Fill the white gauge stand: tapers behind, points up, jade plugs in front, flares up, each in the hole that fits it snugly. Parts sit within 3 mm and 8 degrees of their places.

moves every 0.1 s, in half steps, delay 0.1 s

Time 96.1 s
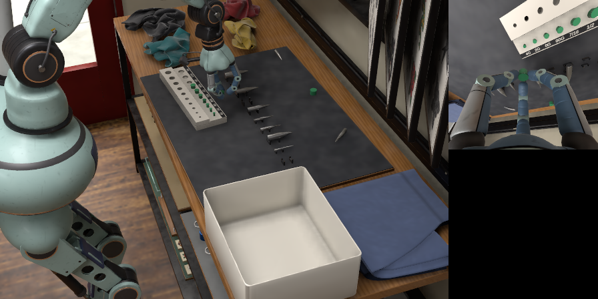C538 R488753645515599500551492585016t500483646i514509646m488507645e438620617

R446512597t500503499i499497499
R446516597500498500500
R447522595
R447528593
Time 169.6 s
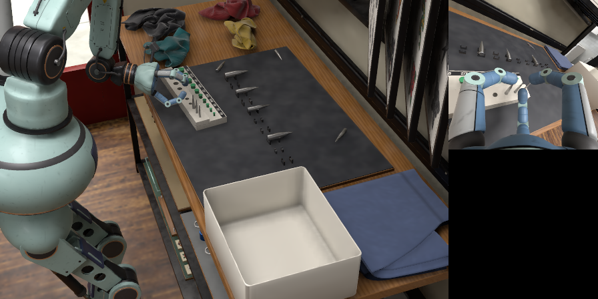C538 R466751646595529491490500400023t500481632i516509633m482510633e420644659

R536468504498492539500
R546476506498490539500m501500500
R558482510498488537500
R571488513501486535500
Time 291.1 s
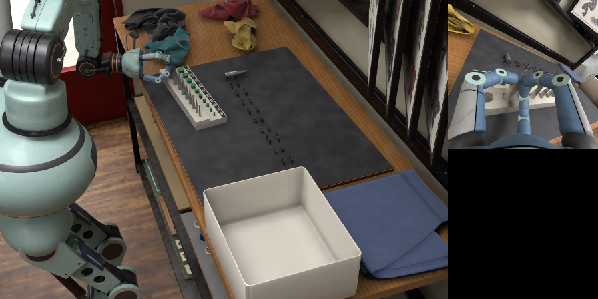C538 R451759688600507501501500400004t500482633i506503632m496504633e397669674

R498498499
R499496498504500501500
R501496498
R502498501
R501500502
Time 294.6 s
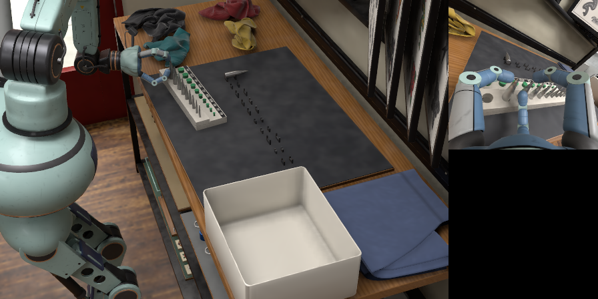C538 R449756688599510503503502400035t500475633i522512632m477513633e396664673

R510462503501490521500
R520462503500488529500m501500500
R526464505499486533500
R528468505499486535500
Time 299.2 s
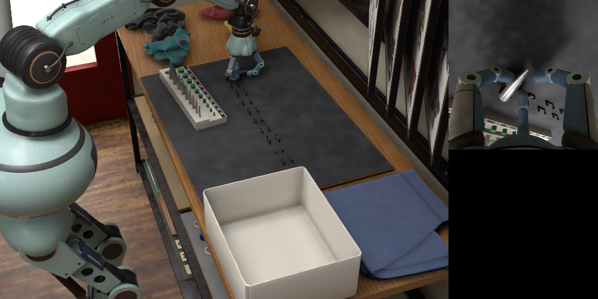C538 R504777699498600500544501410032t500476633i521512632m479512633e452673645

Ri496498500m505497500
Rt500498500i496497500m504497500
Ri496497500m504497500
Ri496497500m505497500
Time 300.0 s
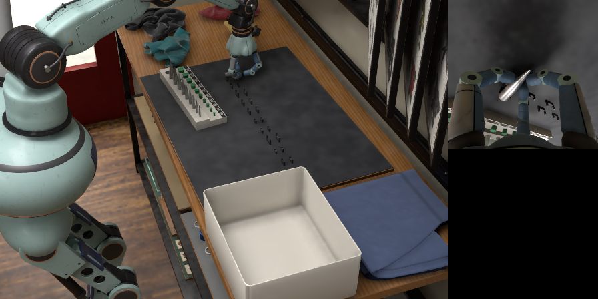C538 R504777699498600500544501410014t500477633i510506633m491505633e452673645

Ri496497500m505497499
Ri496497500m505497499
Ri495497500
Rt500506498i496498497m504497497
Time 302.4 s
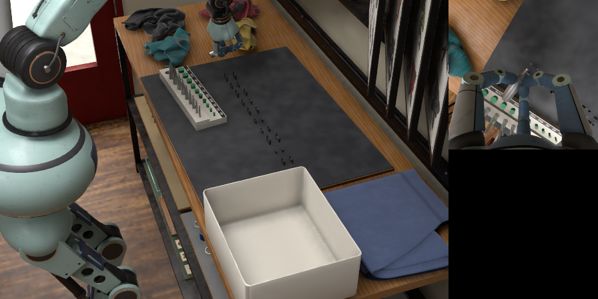C538 R490752699512592537545528415006t500480633i507503632m496504633e439631631

R447464496511512468500
R445470495509512465500
R445476495508512465500
R447482496508512465500
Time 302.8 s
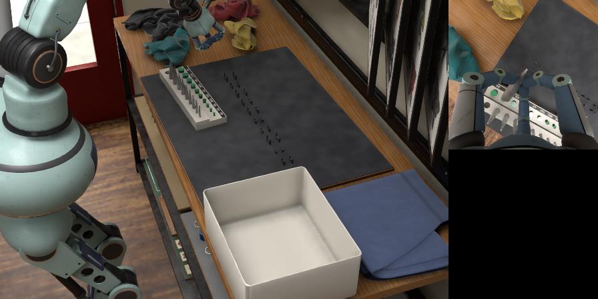C538 R478744698541580543544524413006t500480633i507503632m496504633e427621631

R449488496508514465500
R449490498506516464500
R451496499504516464500
R454502500501518465500
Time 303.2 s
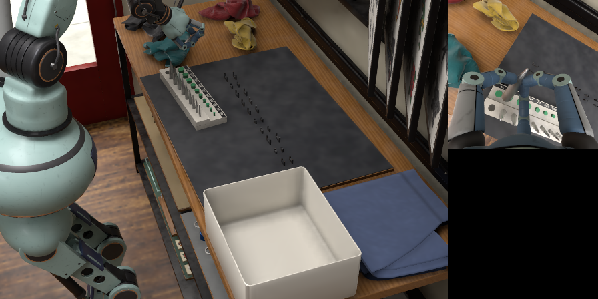C538 R467741698565564540540516410006t500481633i507503632m496504633e418621638

R457506499499520465500
R457508499499520465500
R460512502499520465500
R462516502499520465500
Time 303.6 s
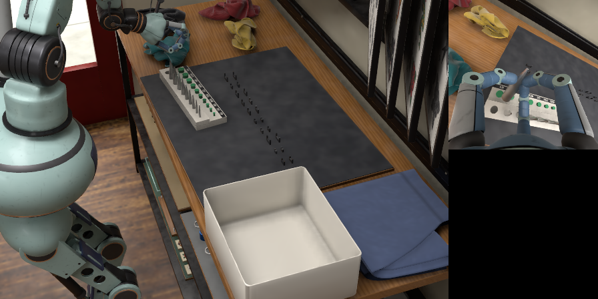C538 R460742697583547531531508405005t500481632i507503632m496504633e409631653

R465520501499520466500
R466522501499520466500
R469524500499522466500
R471528500499522466500
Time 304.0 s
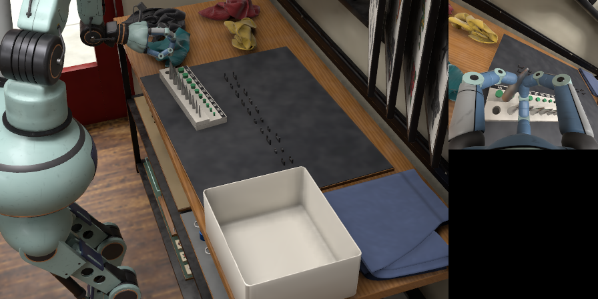C538 R453746697595524517517501401005t500481632i506503632m496504633e399649666

R475534501498522470500
R479536501499520475500
R487526501498512483500
R496514501
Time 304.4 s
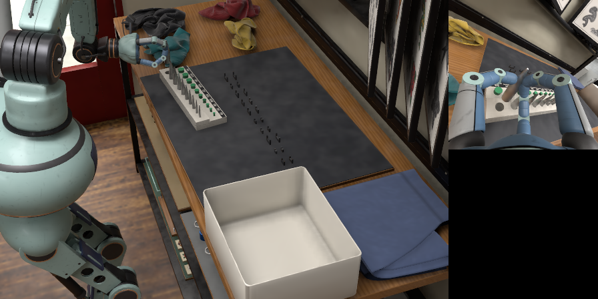C538 R447752696600504502502498400005t500481632i506503632m496504633e393666674

R500506500
R501502498
hold
hold
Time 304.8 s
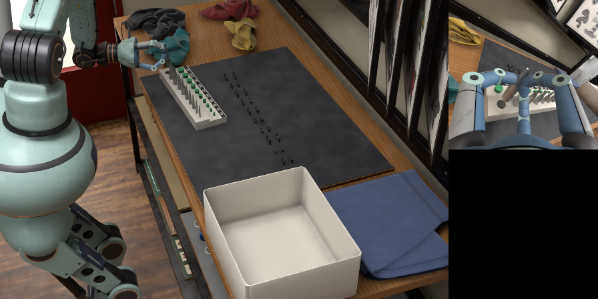C538 R447753696600503501501498400006t500480633i506503632m496504633e393668674

hold
R500502500
R499506502
R499510502
R498510499501500498500
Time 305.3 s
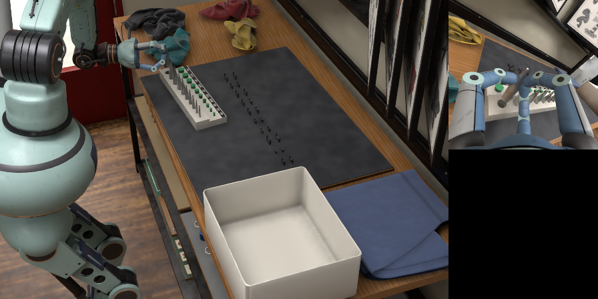C538 R447754696600503501501498400006t500480633i506503632m496504633e393669674

R498510499
R498512501
R498512501
R498510501
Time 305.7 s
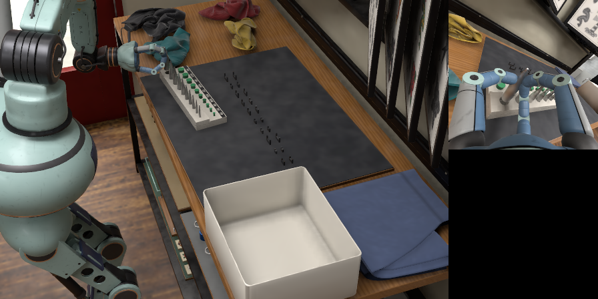C538 R447757696600502501501498400006t500480632i506503632m496504633e393672675

R499510502
R502508501
R502506499
R502506499
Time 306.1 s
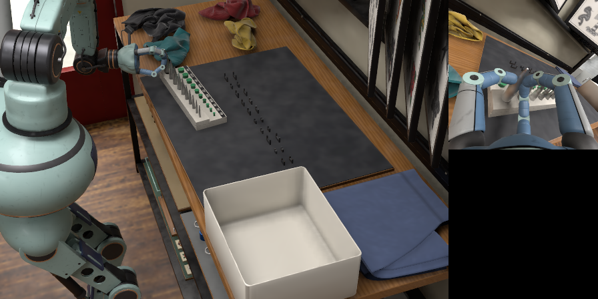C538 R447759697600502501501498400006t500480633i506503632m496504633e393674675

R502506499
R502506501
R500508500
R500500500
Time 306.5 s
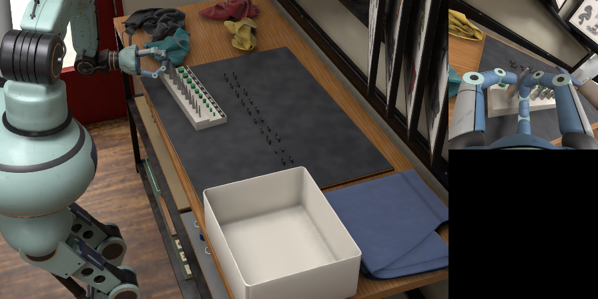C538 R447760696600502501501499400006t500481633i507503632m497504633e393674675

hold
hold
hold
hold
hold
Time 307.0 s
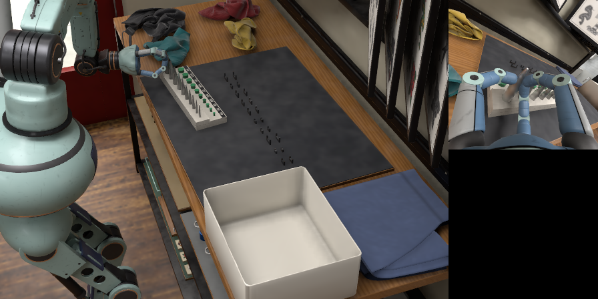C538 R447760696600502501501498400005t500481633i507503632m496504633e393674675

hold
R500496500
R500494500502500501500
hold
R501500498
R502502499
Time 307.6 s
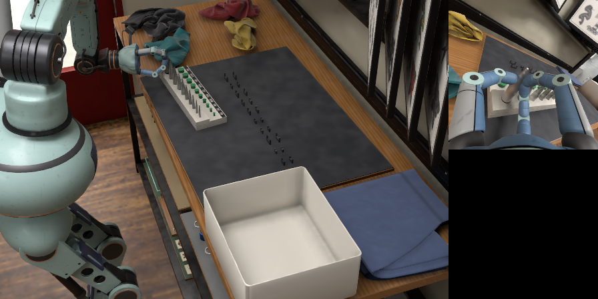C538 R447759696600502501501499400005t500480633i507503632m496504633e393673675

R502504501
R500506500
R498508499
R500510500
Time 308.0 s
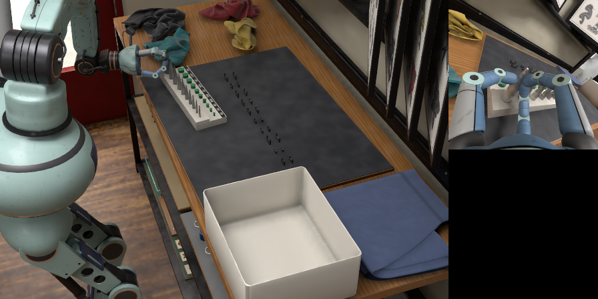C538 R448760696600502501501499400005t500480633i507503632m496504633e393675675

R500510500
R500508500
R500508500
hold
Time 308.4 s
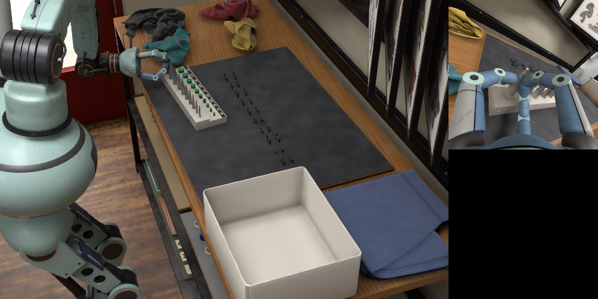C538 R448762696600502501501499400005t500480633i507503632m496504633e393677676

hold
hold
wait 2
R500500500t500510494i487493489m512492489
Rt500502499i497499498m503498498
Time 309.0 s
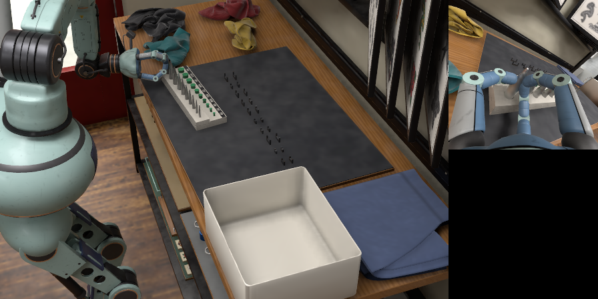C538 R448763696600502501501499400006t500480633i507503632m496504633e394677676

Rt500498500i501501500m499501500
Rt500496500i503502500m497502500
Rt500492499i509506499m491505499
Rt500487501i514509500m483509500
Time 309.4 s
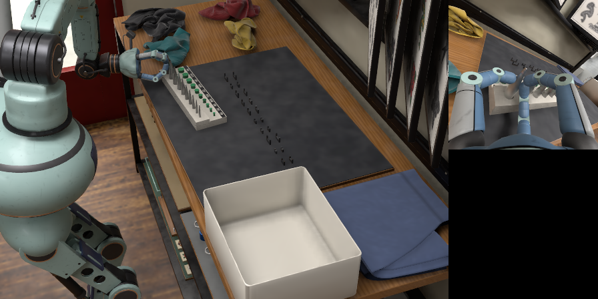C538 R448763696600502501501499400019t500474632i512507632m490507633e394677676

Rt500493501m485507500
Rt500501500m488505500
Rt500505499m488504501
Rm488503503
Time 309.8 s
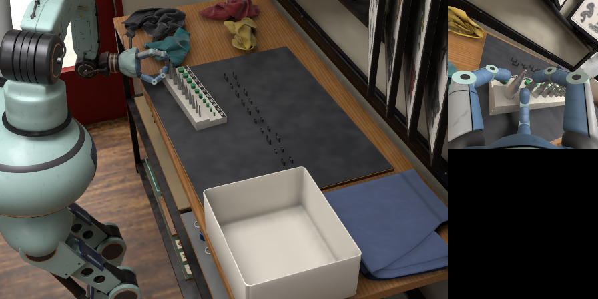C538 R447762696600502501501499400033t500472633i522513633m484512629e393676676

R500500500t500502500m487503504
R501494498m486503504
R502490499m486502504
R502486499
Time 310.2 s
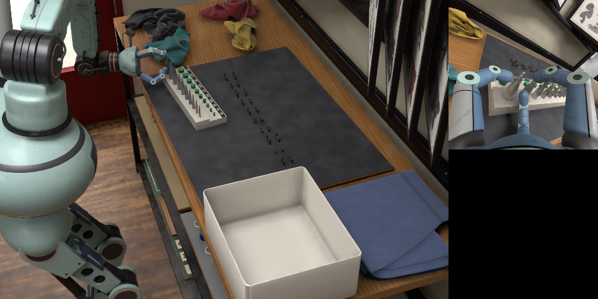C538 R447760696600503501501499400037t500473633i522513633m476513632e393674675

R498482499t500494501i506503501m485505503
R487480501500500500500m488506502
R477478500499500504500t500495501m500502500
R471470498499500510500m507499499
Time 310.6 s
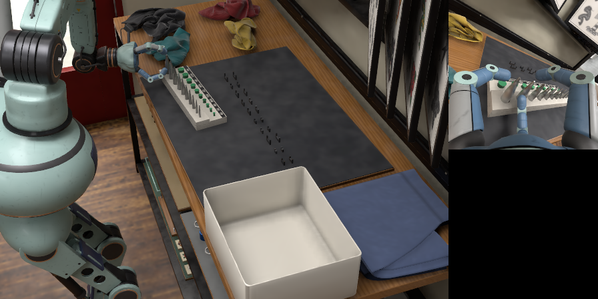C538 R445756696600504501501499400054t500468634i528516634m463518635e391670675

R467460499501500519500i501501500
R465452499501500525500
R463450500500500529500
R461452500500502531500m501500500
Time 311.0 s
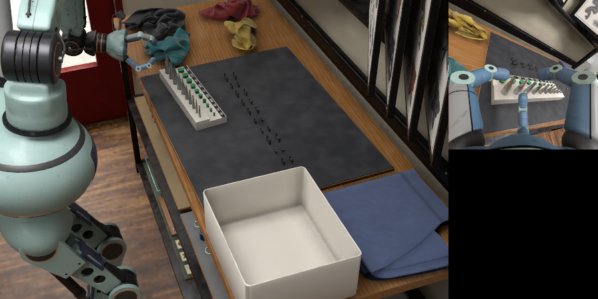C538 R436746696597524502502499400050t500467634i528517634m471516634e387651669

R461454500500502531500
R463460500498500529500
R471472500499500525500
R485490500
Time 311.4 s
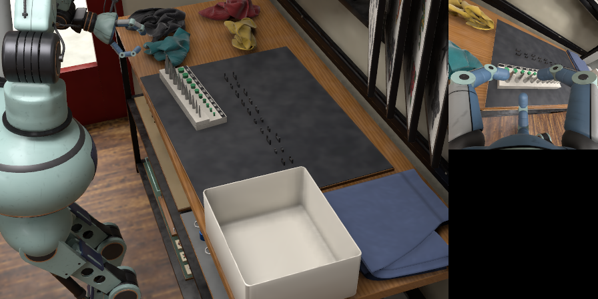C538 R429739696591542502502500400050t500467634i528517634m471517634e385634660

R498504501
hold
hold
hold
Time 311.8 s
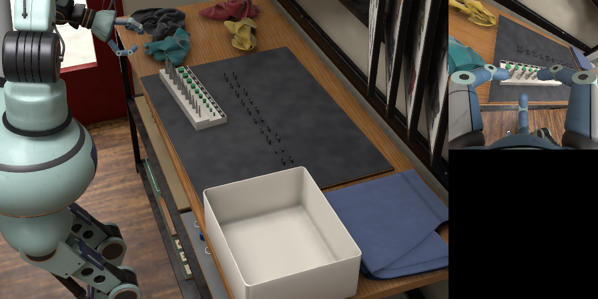C538 R429740696591542502502499400050t500467634i528517634m471517634e385634660

hold
hold
hold
hold
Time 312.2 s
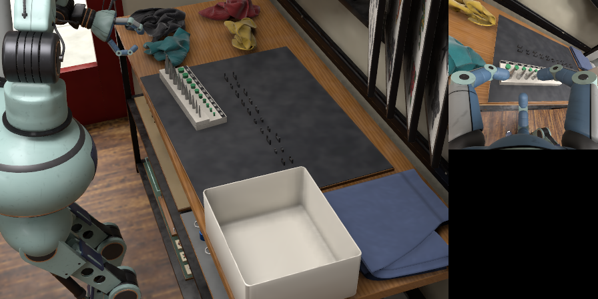C538 R429740696591542502502499400050t500467634i528517634m471517634e385634660

hold
hold
hold
hold
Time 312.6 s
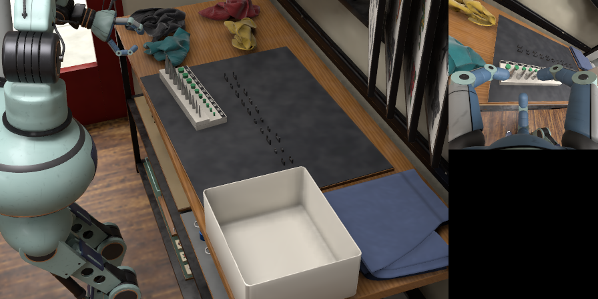C538 R429740696591542502502499400050t500467634i528517634m471517634e385634660

done
